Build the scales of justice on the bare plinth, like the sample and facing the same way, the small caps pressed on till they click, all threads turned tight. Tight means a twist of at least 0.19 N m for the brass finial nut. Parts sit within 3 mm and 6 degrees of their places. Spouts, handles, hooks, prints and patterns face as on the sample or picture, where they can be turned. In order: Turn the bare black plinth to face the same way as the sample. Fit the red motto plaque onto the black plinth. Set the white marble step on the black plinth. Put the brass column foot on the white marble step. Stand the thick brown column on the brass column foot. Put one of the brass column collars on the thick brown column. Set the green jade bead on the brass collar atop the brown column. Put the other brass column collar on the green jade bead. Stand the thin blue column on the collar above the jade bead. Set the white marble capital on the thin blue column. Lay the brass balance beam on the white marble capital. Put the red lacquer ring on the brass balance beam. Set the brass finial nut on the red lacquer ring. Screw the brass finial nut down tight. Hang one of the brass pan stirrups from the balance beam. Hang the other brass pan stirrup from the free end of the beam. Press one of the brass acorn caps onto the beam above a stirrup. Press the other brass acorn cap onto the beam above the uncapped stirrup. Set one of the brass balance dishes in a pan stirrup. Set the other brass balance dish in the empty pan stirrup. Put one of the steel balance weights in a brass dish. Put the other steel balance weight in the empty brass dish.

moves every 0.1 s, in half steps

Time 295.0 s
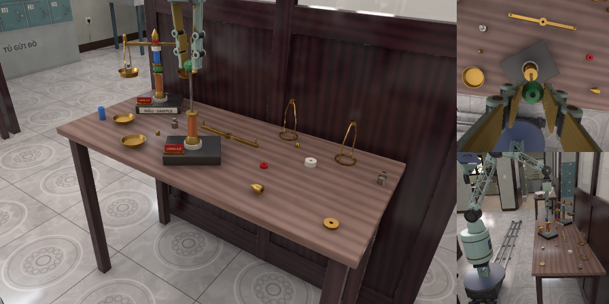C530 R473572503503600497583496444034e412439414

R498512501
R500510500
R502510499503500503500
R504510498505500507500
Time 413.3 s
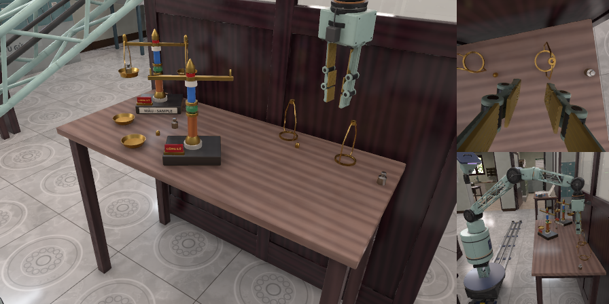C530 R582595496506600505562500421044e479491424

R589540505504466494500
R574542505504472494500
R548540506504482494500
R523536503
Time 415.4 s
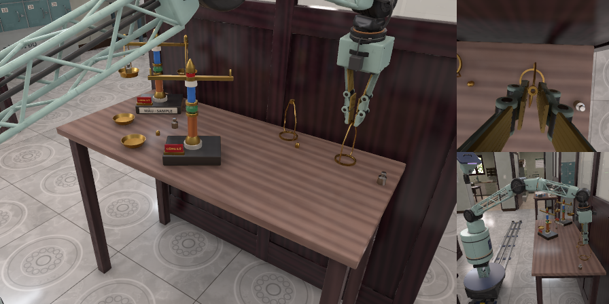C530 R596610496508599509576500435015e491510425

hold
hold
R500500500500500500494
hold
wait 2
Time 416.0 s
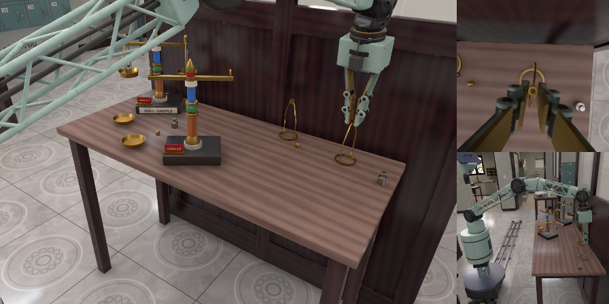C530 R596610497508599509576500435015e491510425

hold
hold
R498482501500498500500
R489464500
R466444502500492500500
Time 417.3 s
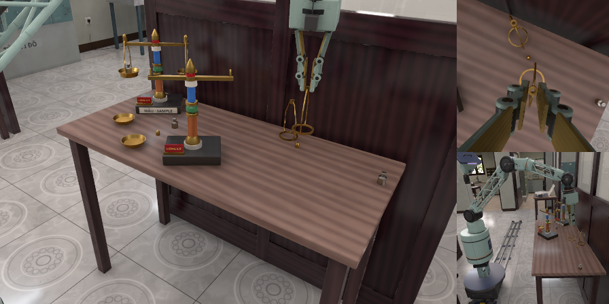C530 R555584500506599512595498468015e463471419

R397450507498472505500
R397448509497472503500
R397450509499472503500
R397450509500472504500
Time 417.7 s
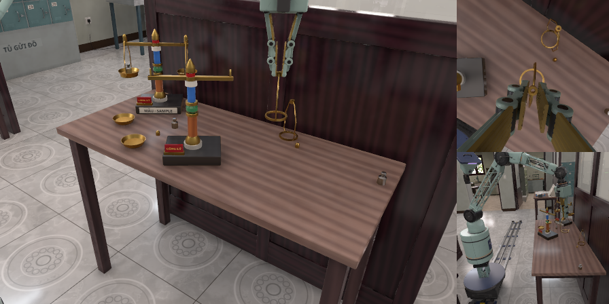C530 R534574501504599513599498487015e448457416

R398450507500474504500
R398458507498478505500
R400470506497482503500
R406490503
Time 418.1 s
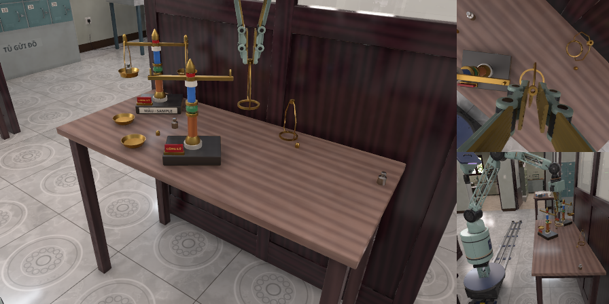C530 R515566502502599513600498501015e434447412

R416504501500496504500
R441516499500498504500
R467522499
R487518501
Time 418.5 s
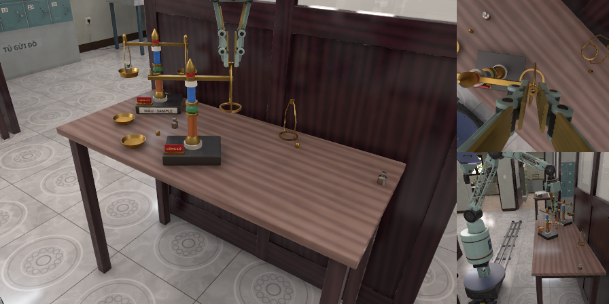C530 R501570502500599512600499503015e427443410

hold
R500498500
hold
R500500500
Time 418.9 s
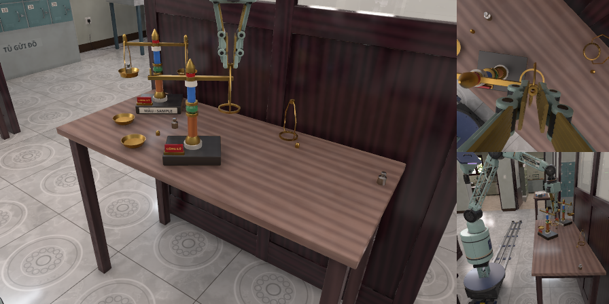C530 R501570502500599512600500503015e427443411

R502502499
R502504499
R500508500
R500510500
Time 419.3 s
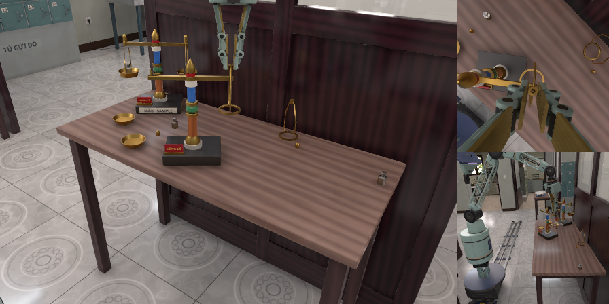C530 R502571502500599512600500503015e428444411

R501512502
R500512500
R500512500
R500510500
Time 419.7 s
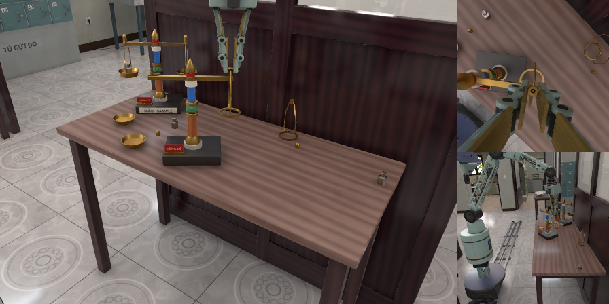C530 R502574502500599512600500503015e428444411

R500512500
R500512500
R500512500
R500508500
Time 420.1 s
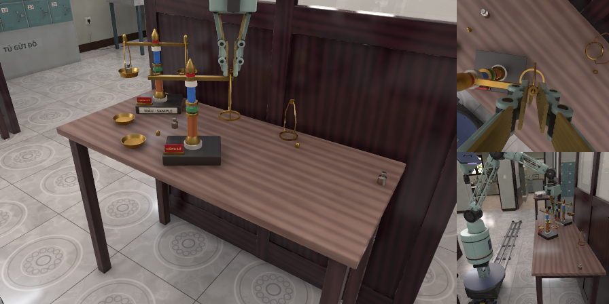C530 R502576502500599512600500503015e429445412

hold
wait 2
R500500500500500500519
hold
hold
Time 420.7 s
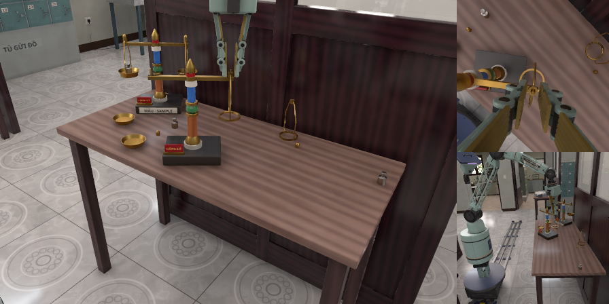C530 R502576502500599512600500503028e429445412

hold
hold
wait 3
R498494516500500500503
R500488535
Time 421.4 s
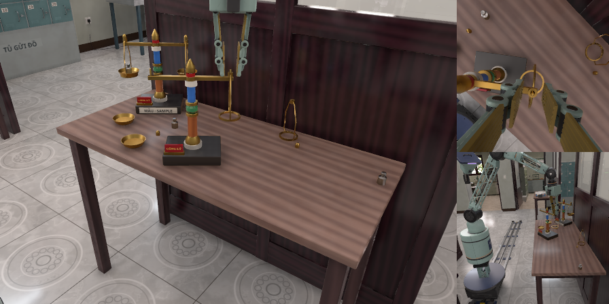C530 R502575504500599512600500503034e429445413

R502482560
R509484572
R535502572500496500500
R567526560502494499500
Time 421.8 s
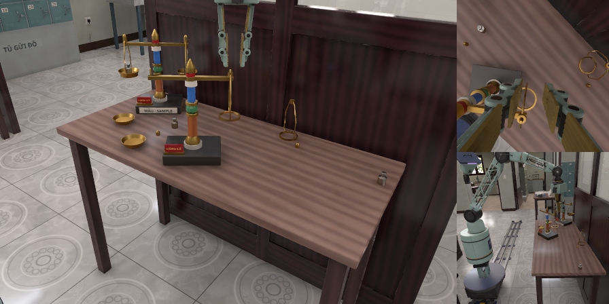C530 R506574518500599511600500505037e432452422

R587544545502492499500
R591548535502490499500
R593550534504490498500
R593552534504490498500
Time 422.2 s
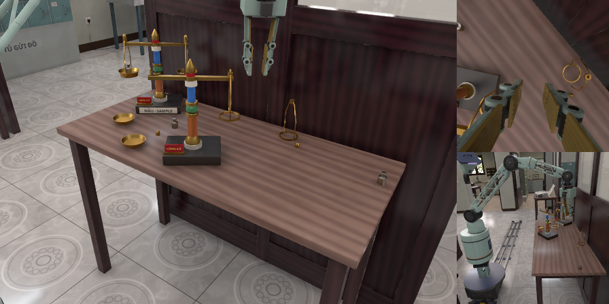C530 R525583526498599511599501512037e447468432

R594550532504492498500
R594550532503492497500
R594552532503490497500
R590552533503490497500
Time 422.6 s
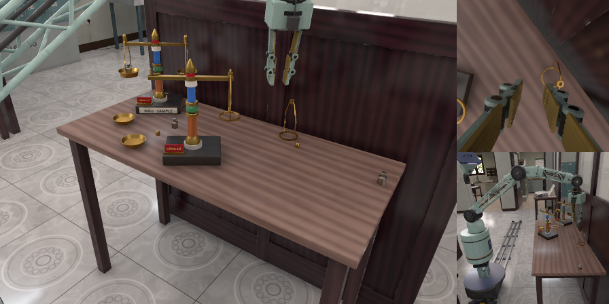C530 R544593532497599510598501519037e462488440

R584552529503492497500
R567550524503494497500
R543544514
R523536508
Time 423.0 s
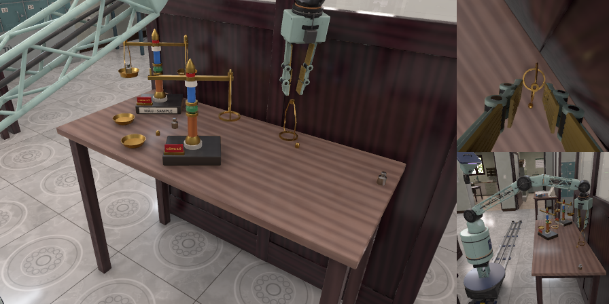C530 R556603537496599511597501522037e473508446

R508520503503500497500
hold
hold
hold
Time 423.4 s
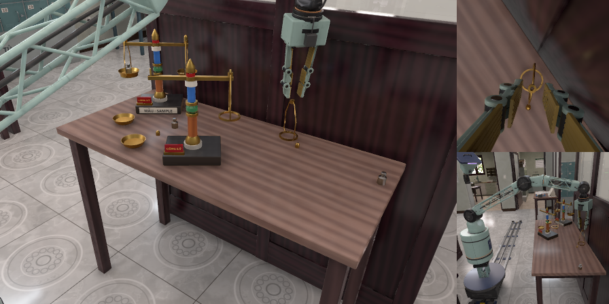C530 R556604537497599512597500522037e473508446

R499512498
R499524498
R500530500
R500526500
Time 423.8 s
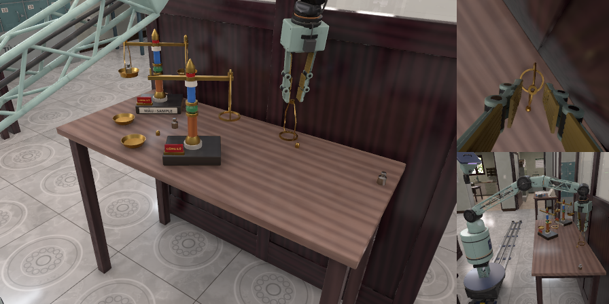C530 R556609537498599512597500522037e473508446

hold
R500506500
hold
hold
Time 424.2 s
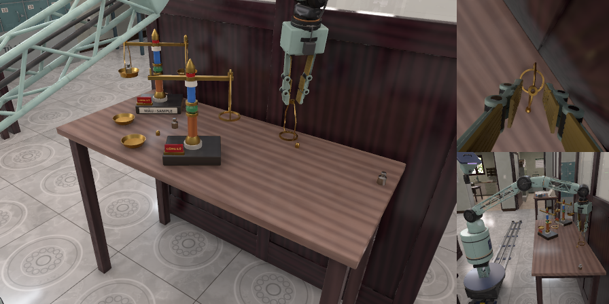C530 R556611537498599512597500522037e473508446

R500500500500500500474
hold
hold
hold
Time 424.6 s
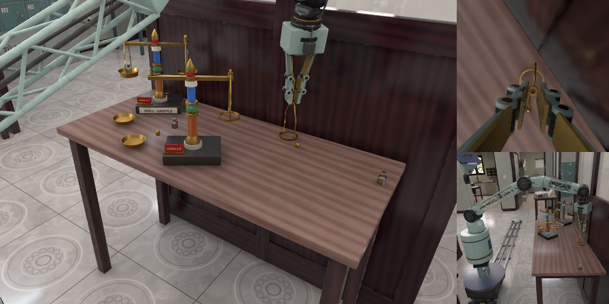C530 R556611537498599512597500522015e473508446

hold
hold
R500500500500500500494
hold
hold
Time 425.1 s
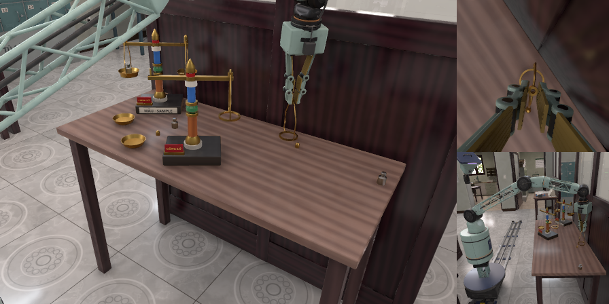C530 R556611537498599512597500522015e473508446

hold
hold
R497480499
R489462500
R462448503500502500500
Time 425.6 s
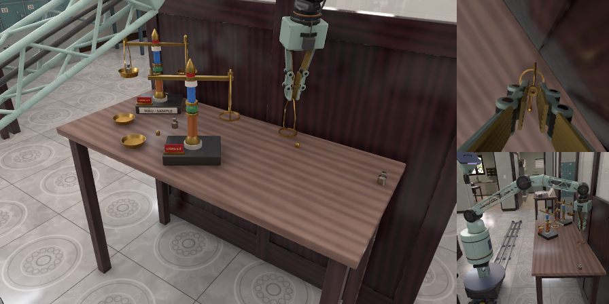C530 R555607536498599512597500522015e473507446

R433450507
R405456506498504501500
R392462507498504501500
R387468509498504501500
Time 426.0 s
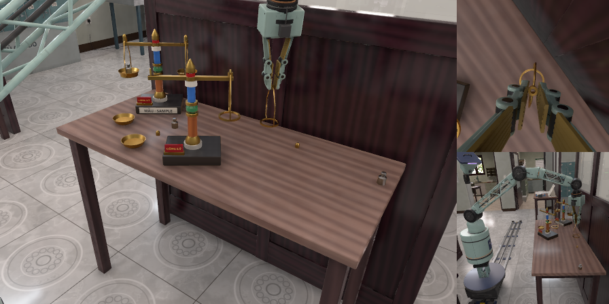C530 R535598538499599513598498519015e460489443

R388468509
R388468509499504503500
R388468509
R388468509498504505500
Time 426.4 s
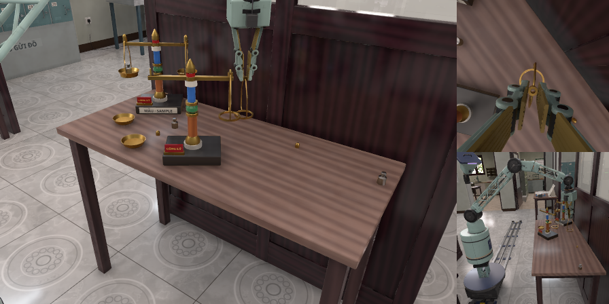C530 R511591540500599513599498517015e444473441

R389470510
R389470510497504503500
R389468510499504503500
R389468510499504503500
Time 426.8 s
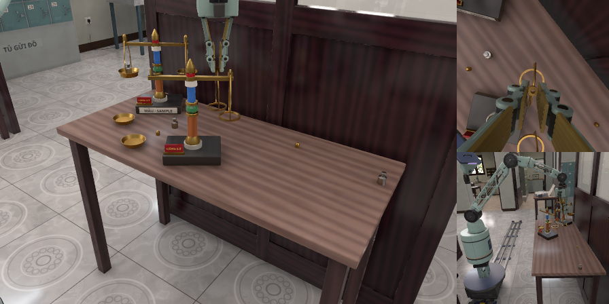C530 R488585542500599513599498513015e429462439

R388470509
R389470506500504504500
R391468499500504504500
R391468484499504503500
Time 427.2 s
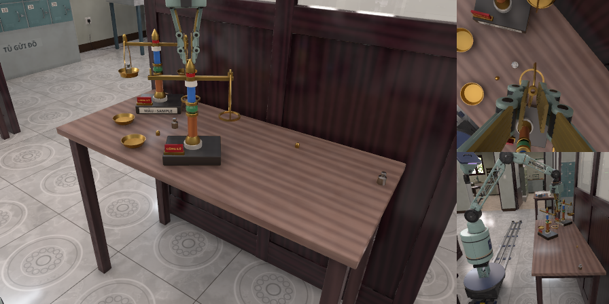C530 R465579543500599513599499511015e416453435

R393468469499504503500
R403468450499504503500
R413468433498504505500
R428470418498504505500
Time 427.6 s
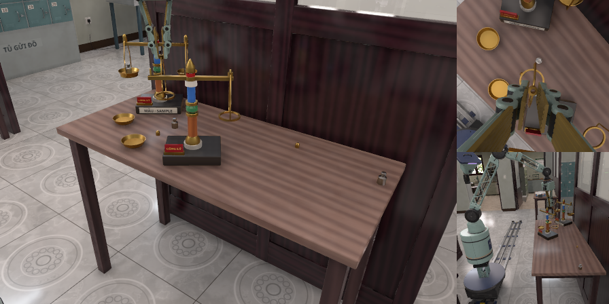C530 R445572532501599514600498507015e402442424

R439474409497504503500
R447476401495504504500
R452478399495504504500
R467480399494504502500
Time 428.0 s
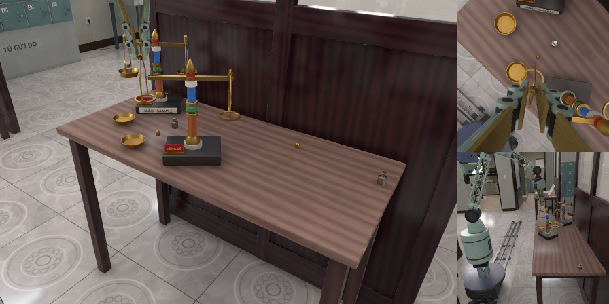C530 R434568511501599514600499504015e393431405

R488482407
R529492440494502502500
R564504477
R565520498
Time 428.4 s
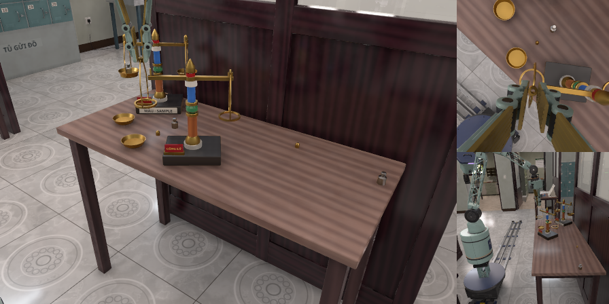C530 R440567501499599512600501503015e393427396

R543524503
R518518501
R507506501
hold
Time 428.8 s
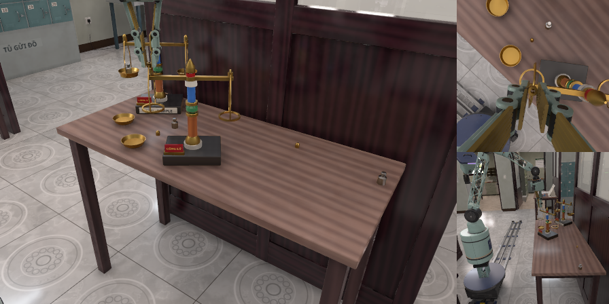C530 R444570501500599512600500503015e396429399

hold
hold
R500502500
R503504501
R503508501
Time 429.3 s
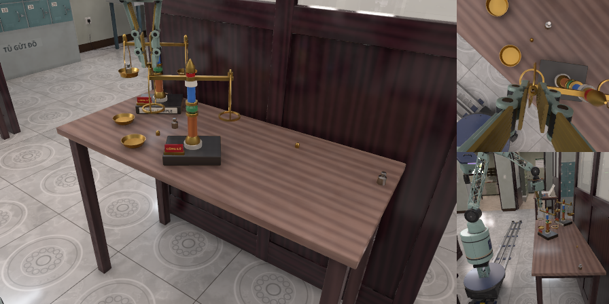C530 R444570501500599512600500503015e396429399

R500510500
R500512500
R500512500
R500512500
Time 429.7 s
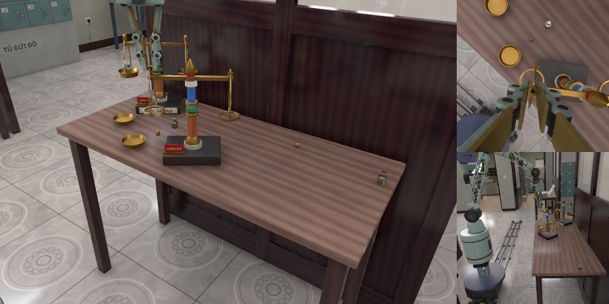C530 R444573501500599512600500503015e397430401

R499510498
R499510498
R500512500
R500512500
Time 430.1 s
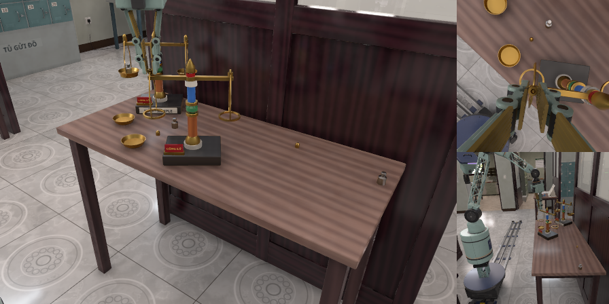C530 R444575501500599512600500503015e397430401

R500508500
R500504500
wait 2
R500500500500500500519
hold
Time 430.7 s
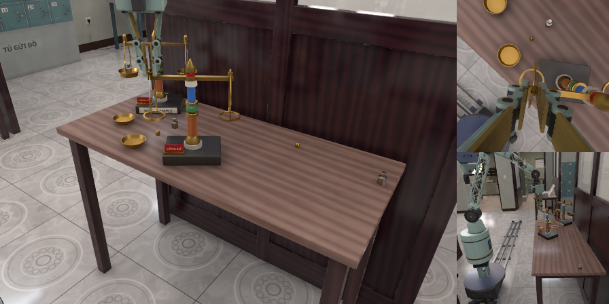C530 R444576501500599512600500503015e397430402

hold
hold
hold
hold
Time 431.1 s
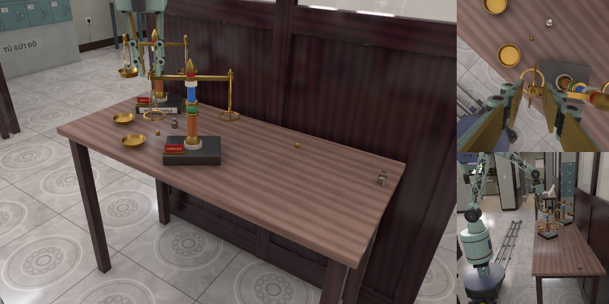C530 R444576501500599512600500503034e397430402

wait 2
R500494515
R499488533
R497484558
R495490574500504500500
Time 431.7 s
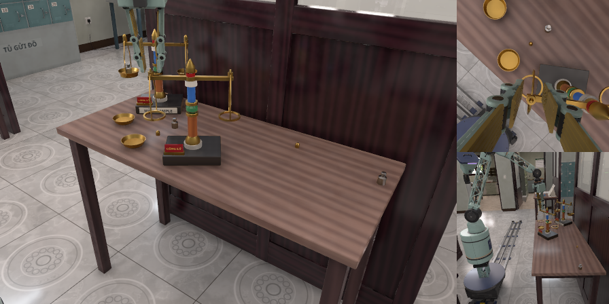C530 R444575505500599512600500503034e398432406

R493524575498512501500
R494566561498522501500
R492594547498528501500
R491600539497530499500
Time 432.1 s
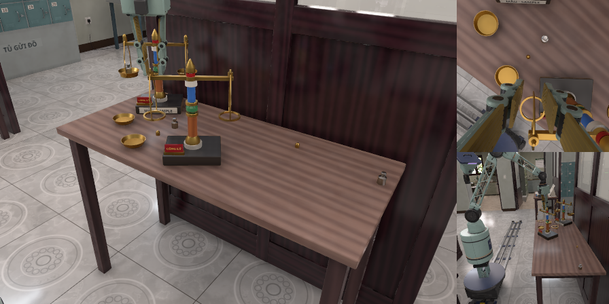C530 R442585520501600508599500489034e401440421

R491602534497530499500
R491604534496530502500
R492602532496530502500
R491602534496530502500
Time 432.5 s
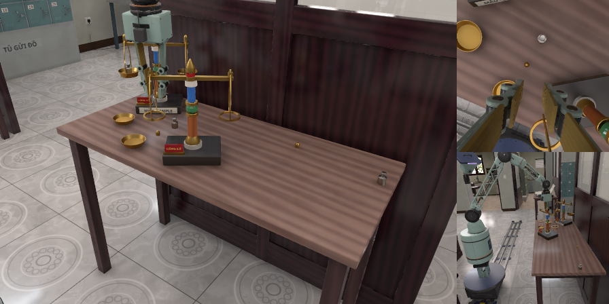C530 R441606528501600504595500468034e404451437

R490602533498530501500
R491600534498530501500
R492594527499526503500
R494582522501520502500
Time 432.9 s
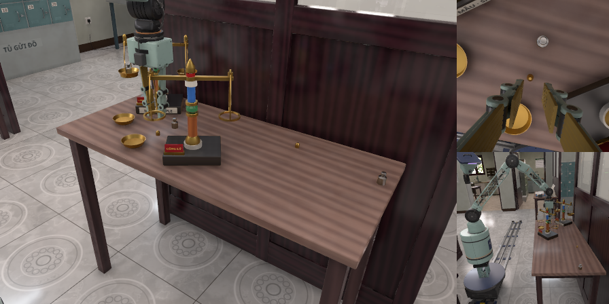C530 R439627535500600500586500449034e408464452

R497560512502512499500
R499540507
R500520500
R500506500503500501500
